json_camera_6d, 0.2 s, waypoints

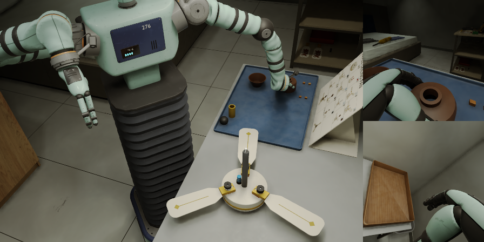R -227 -26 844, 9 74 67, 38 60 -71, 81, tips 13 -10 103, 18 89 104, 3 90 105. L 539 -196 1750, 70 27 66, 42 58 -69, 73, tips 13 7 104, 18 -79 105, 3 -79 105. Base. Camera 1938, -10 -73 -67
{"right": {"position": [-0.227, -0.026, 0.844], "rotation": [0.922, -0.320, 0.220, 0.377, 0.598, -0.708], "gripper": 0.081, "thumb": [0.013, -0.010, 0.103], "index": [0.018, 0.089, 0.104], "middle": [0.003, 0.090, 0.105]}, "left": {"position": [0.539, -0.196, 1.750], "rotation": [0.571, -0.766, -0.296, 0.424, 0.583, -0.693], "gripper": 0.073, "thumb": [0.013, 0.007, 0.104], "index": [0.018, -0.079, 0.105], "middle": [0.003, -0.079, 0.105]}, "base": [0.000, 0.000, 0.000]}

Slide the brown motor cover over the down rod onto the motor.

{"right": {"position": [-0.228, -0.026, 0.844], "rotation": [0.921, -0.320, 0.220, 0.377, 0.598, -0.708], "gripper": 0.081, "thumb": [0.013, -0.010, 0.103], "index": [0.018, 0.089, 0.104], "middle": [0.003, 0.090, 0.105]}, "left": {"position": [0.538, -0.206, 1.741], "rotation": [0.570, -0.766, -0.296, 0.426, 0.584, -0.691], "gripper": 0.059, "thumb": [0.013, -0.016, 0.107], "index": [0.017, -0.064, 0.104], "middle": [0.004, -0.069, 0.105]}, "base": [0.000, 0.000, 0.000]}
